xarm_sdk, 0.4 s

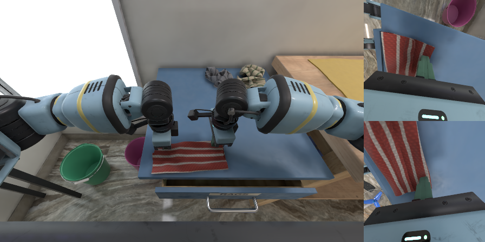R 452 -114 136, 0 0 -100, 100 6 0, 0. L 441 55 137, -1 -1 -100, 100 6 -1, 0. Base. Head 0 52. Camera 206 0 571, 62 0 -79, 0 -100 0
right.set_servo_cartesian([451.6, -114.1, 135.8, 179.7, -0.2, 93.3])
right.set_gripper_position(0)
left.set_servo_cartesian([441.2, 55.3, 136.6, -179.6, 0.3, 93.3])
left.set_gripper_position(0)
base.move(0.0, 0.0, 0.0)
head.move(0.0, 51.9)

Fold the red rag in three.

right.set_servo_cartesian([414.4, -125.3, 133.8, 180.3, -0.3, 90.5])
left.set_servo_cartesian([410.5, 46.4, 134.6, -179.4, 0.1, 90.8])
base.move(0.0, -0.1, 0.0)
